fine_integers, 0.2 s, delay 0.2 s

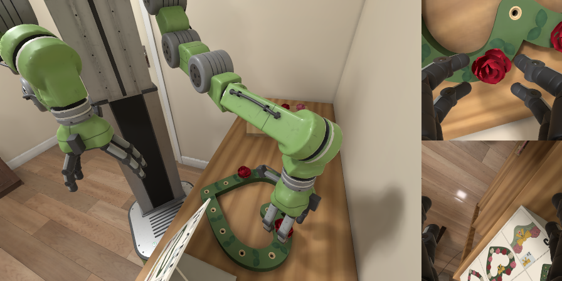R 387 -107 209, 0 0 -100, 31 95 0, 126, tips 18 -74 147, 18 74 147, -18 74 147, -18 -74 147. L 628 223 64, 0 0 -100, -22 98 0, 47, tips 19 32 147, 18 -32 147, -18 -32 146, -18 32 147. Base. Camera 789 -28 512, -73 34 -58, 48 87 -8
38731,-10676,20850,4925,31024,42,12610,1842,-7384,14667,1842,7366,14673,-1842,7366,14673,-1842,-7366,14673,62841,22296,6351,3458,-31200,-1,4747,1891,3151,14675,1842,-3196,14661,-1842,-3218,14616,-1842,3172,14666,0,0,0

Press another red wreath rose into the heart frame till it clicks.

38715,-10682,20857,4924,31017,44,12610,1842,-7381,14669,1842,7362,14674,-1842,7362,14675,-1842,-7362,14674,62805,22288,6947,3448,-31182,2,4511,1890,2862,14677,1842,-2914,14663,-1842,-2984,14667,-1842,2880,14662,-8,-4,1
